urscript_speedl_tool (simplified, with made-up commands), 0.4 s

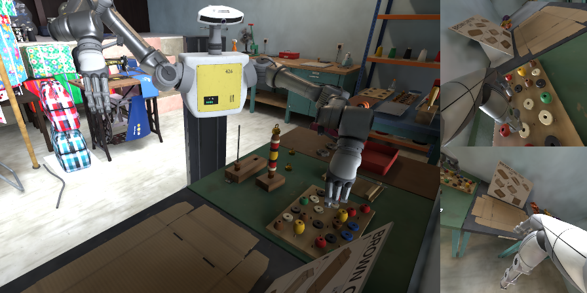R -338 227 741, 0 100 0, 34 0 -94, 104, tips 9 -10 133, 25 112 135, 7 113 135, -11 113 131. L 310 450 575, -1 100 0, 48 0 88, 21, tips 15 -25 122, 17 -76 123, 7 -47 81, -11 -43 71. Base. Camera 1305, 1 44 90, 100 -1 0

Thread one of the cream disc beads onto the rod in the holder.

right: speedl(in_tool([0.000, 0.000, 0.000, 0.00, 0.00, 0.00]), a=5)
right: rq_move(0)
right: set_thumb([0.000, 0.000, 0.000])
right: set_index([0.000, 0.000, 0.000])
right: set_middle([0.000, 0.000, 0.000])
right: set_ring([0.000, 0.000, 0.000])
left: speedl(in_tool([0.039, 0.003, 0.044, 0.01, -0.02, 0.00]), a=5)
left: rq_move(205)
left: set_thumb([0.000, 0.000, 0.000])
left: set_index([0.000, 0.000, 0.000])
left: set_middle([0.000, 0.000, 0.000])
left: set_ring([0.000, 0.000, 0.000])
set_base([0.000, 0.000, 0.000])
